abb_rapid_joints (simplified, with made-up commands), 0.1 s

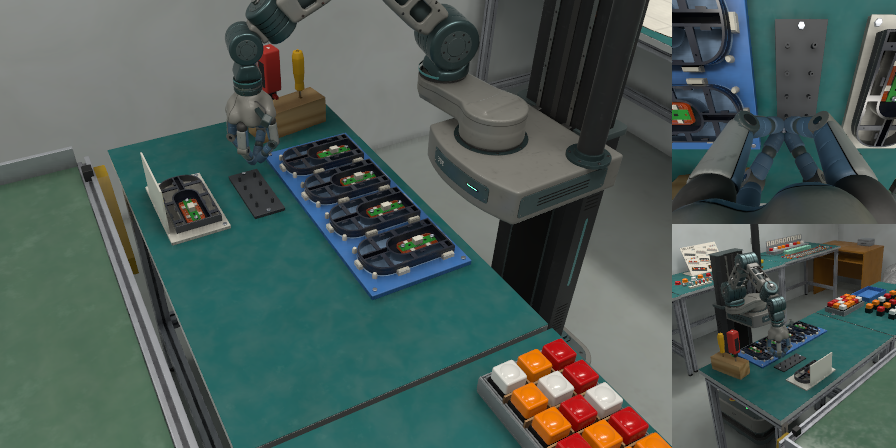R joints 84 -71 37 91 0 52 34, 503 -264 868, 0 0 -100, 69 -73 0, 7, tips 0 -13 157, 13 0 157, 0 13 157, -13 0 157. Torso joints 580. Base. Camera 936 941 1675, -37 -69 -62, -88 47 -1
MoveAbsJ [84.0,-70.8,37.4,90.7,-0.2,51.6,33.6], v10, fine, tool0;
g_MoveTo 7.1;
Set_thumb [0.0,-13.0,157.1];
Set_index [12.9,0.0,157.4];
Set_middle [0.0,13.1,157.1];
Set_ring [-12.8,0.0,157.1];
Set_torso [580.0];
Set_base [0.0,0.0,0.0];

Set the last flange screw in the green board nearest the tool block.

MoveAbsJ [89.8,-76.0,31.5,101.1,-0.3,47.4,33.1], v500, fine, tool0;
g_MoveTo 4.2;
Set_thumb [0.0,-12.4,157.5];
Set_index [11.0,0.0,156.5];
Set_middle [0.0,11.4,156.8];
Set_ring [-11.3,0.0,156.6];
Set_base [-0.2,0.0,0.0];
